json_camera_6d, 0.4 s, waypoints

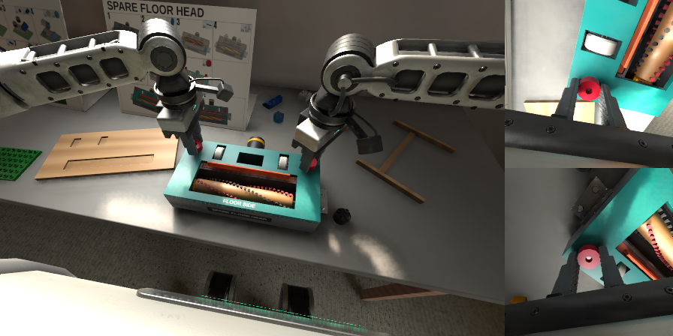R 126 -15 438, 0 58 82, -72 56 -40, 28. L -133 -55 468, 0 58 81, -14 81 -58, 28. Base. Head 9 55. Camera 427, 0 -58 -81
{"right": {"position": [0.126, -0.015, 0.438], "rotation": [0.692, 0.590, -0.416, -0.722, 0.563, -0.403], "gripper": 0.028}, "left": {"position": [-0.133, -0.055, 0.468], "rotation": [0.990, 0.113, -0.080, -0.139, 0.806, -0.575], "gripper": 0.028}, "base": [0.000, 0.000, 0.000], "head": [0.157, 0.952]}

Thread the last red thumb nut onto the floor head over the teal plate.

{"right": {"position": [0.126, -0.014, 0.439], "rotation": [-0.149, 0.807, -0.571, -0.989, -0.122, 0.085], "gripper": 0.000}, "left": {"position": [-0.133, -0.054, 0.470], "rotation": [0.499, 0.706, -0.502, -0.866, 0.406, -0.290], "gripper": 0.000}, "base": [0.000, 0.000, 0.000], "head": [0.160, 0.951]}
